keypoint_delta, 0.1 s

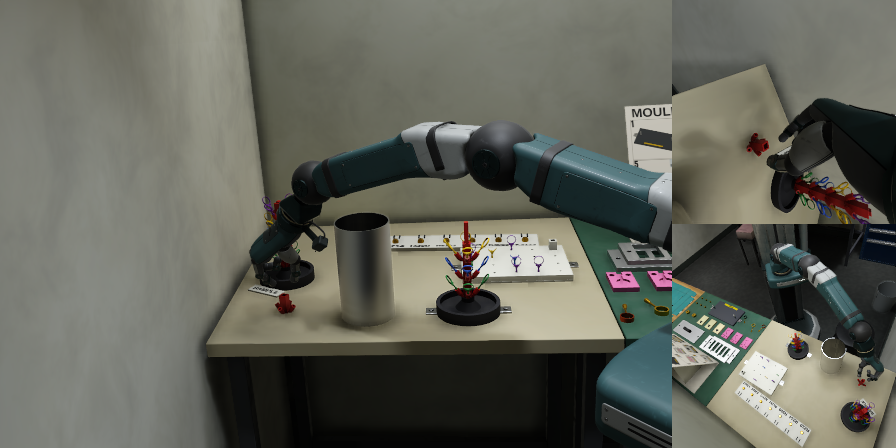R -150 581 1337, 15 89 43, -99 15 4, 15, tips 15 26 125, 15 68 126, 6 44 74. Base. Camera 653, -3 34 94, 100 8 0

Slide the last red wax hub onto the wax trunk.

R499516505502500499493501500t500500500i500501500m500500500 B500500500
